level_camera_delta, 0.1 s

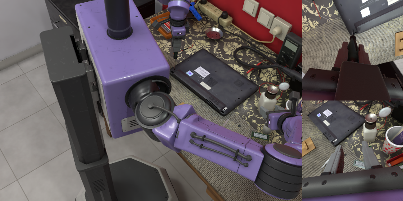R 405 919 696, -9 58 81, 99 0 11, 42. L 98 935 1046, 0 100 0, 10 0 -100, 23. Base. Camera 1096, 0 78 63, 100 1 0

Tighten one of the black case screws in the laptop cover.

R500500500 L500502500500502500477 B500500500
